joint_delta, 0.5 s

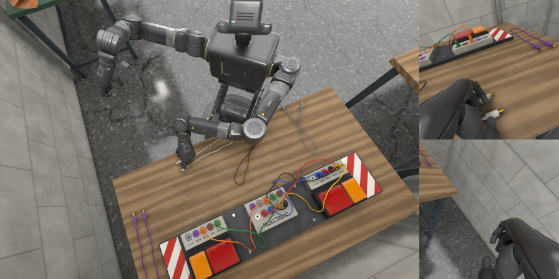R joints 131 87 -87 112 -102 96 -138, 422 -470 1042, 0 0 -100, 92 -38 0, 15, tips 17 26 107, 17 68 108, 6 43 74, -10 40 66, -22 39 59. L joints 96 -5 -93 77 46 -95 136, 580 -111 845, 28 -27 -92, -69 -73 0, 15, tips 17 -26 106, 17 -69 107, 6 -43 74, -10 -40 66, -22 -39 60. Torso joints 185. Base. Camera 693 132 1781, -28 -15 -95, -38 93 -4

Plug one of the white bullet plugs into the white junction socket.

R500500500500500499500501t500499500i500500500m500500500r500500500l500500499 L481496490502486504513500t500501500m500500500r500500499l500500499 B500500500
